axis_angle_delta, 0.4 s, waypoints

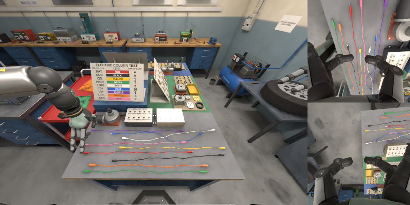R 409 -532 489, 0 0 -100, 0 100 0, 24, tips 0 -23 129, 23 103 129, 0 19 131, -23 103 129. L 412 318 220, 0 -2 -100, 99 -15 0, 24, tips 0 23 129, 23 -102 130, 0 -19 131, -23 -102 130. Base. Head 0 44. Camera 136 0 689, 72 0 -70, 0 -100 0

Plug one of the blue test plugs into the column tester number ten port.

right position: 0.0 0.0 0.0; rotation: -1.00 -0.04 -0.07 0.1; gripper: 2.2; thumb: 0.0 0.2 0.0; index: 0.0 0.0 0.1; middle: 0.0 0.0 0.0; ring: 0.0 0.0 0.1
left position: -0.8 3.9 -2.3; rotation: 0.02 0.03 1.00 8.4; gripper: 2.2; thumb: 0.0 -0.2 0.0; index: 0.0 -0.1 -0.1; middle: 0.0 -0.1 0.0; ring: 0.0 -0.1 -0.1
base: 0.0 0.0 0.0
head: -0.1 0.0
